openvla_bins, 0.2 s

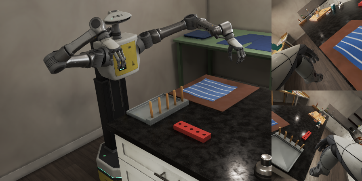R -98 -141 1702, 11 91 40, 66 24 -71, 71, tips 11 7 134, 25 95 136, 6 95 135, -11 96 131. L 669 -203 2143, 7 91 40, -55 -30 78, 47, tips 13 -19 134, 25 -82 135, 7 -82 135, -11 -83 131. Base. Camera 1791, -11 -91 -40

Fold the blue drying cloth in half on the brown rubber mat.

128 128 128 128 128 128 175 128 128 128 128 128 128 128 128 128 128 128 128 92 152 103 132 120 123 116 128 128 128 128 128 128 128 128 128 128 128 128 128 128 128
